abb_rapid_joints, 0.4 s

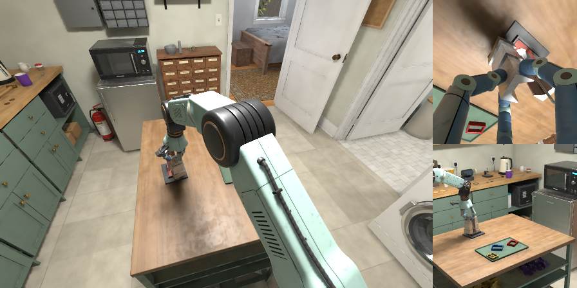R joints -17 46 67 4 56 -1, 625 212 151, 10 11 -99, 96 26 12, 27, tips 0 -5 145, 26 14 146, -26 14 146. Torso joints 318. Base. Head -15 41. Camera 50 188 718, 73 -20 -66, -26 -97 0
MoveAbsJ [-16.9,45.5,66.8,4.1,56.4,-0.5], vmax, fine, tool0;
g_MoveTo 26.8;
Set_thumb [0.0,-5.3,145.2];
Set_index [25.9,14.0,145.9];
Set_middle [-25.9,14.2,146.3];
Set_torso [317.7];
Set_base [0.0,0.0,0.0];
Set_head [-15.1,41.2];

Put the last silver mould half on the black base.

MoveAbsJ [-18.7,50.1,58.2,1.6,59.5,14.7], vmax, fine, tool0;
g_MoveTo 11.8;
Set_thumb [-1.0,-1.0,142.7];
Set_index [8.9,9.1,139.9];
Set_middle [-5.9,10.1,138.3];
Set_base [0.0,-0.1,0.0];
